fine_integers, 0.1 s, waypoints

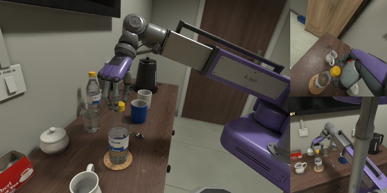R 262 577 1027, -7 -2 -100, -56 83 2, 43, tips 15 18 122, 24 76 123, 6 77 123, -8 31 79, -18 32 70. Camera -120 741 1240, 76 -50 -42, -52 -85 8
26189,57747,102720,8992,-29376,-47,4268,1544,1848,12160,2410,7576,12320,614,7655,12263,-846,3138,7852,-1773,3225,7006

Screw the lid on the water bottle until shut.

26167,57768,102668,8924,-29445,25,3824,1544,2148,12160,2410,6976,12320,614,7355,12263,-849,3115,7788,-1749,3255,7079
